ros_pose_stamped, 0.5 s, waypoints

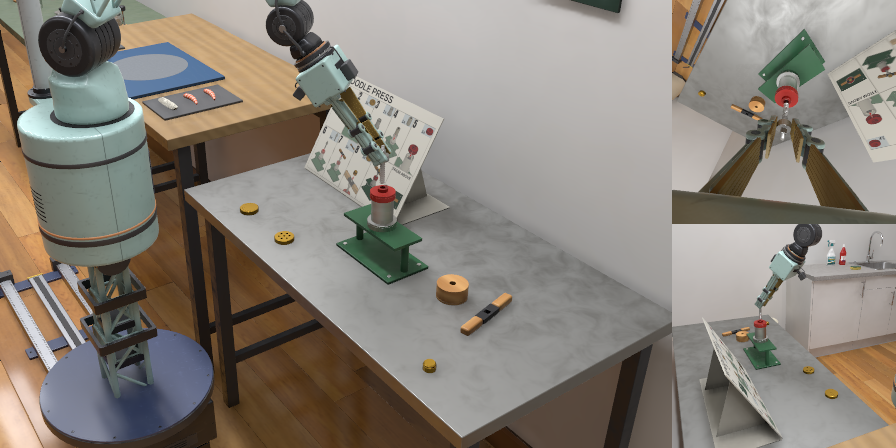R 491 -528 277, 38 -43 -82, 75 66 0, 28. Camera -496 -1828 1030, 48 72 -50, 83 -56 -1
pose: {position: {x: 0.4909, y: -0.5278, z: 0.2772}, orientation: {x: 0.394, y: 0.869, z: -0.124, w: 0.274}}
gripper: {position: 0.0284}

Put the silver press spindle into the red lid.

pose: {position: {x: 0.4900, y: -0.5297, z: 0.2683}, orientation: {x: 0.365, y: 0.880, z: -0.121, w: 0.280}}
gripper: {position: 0.0086}
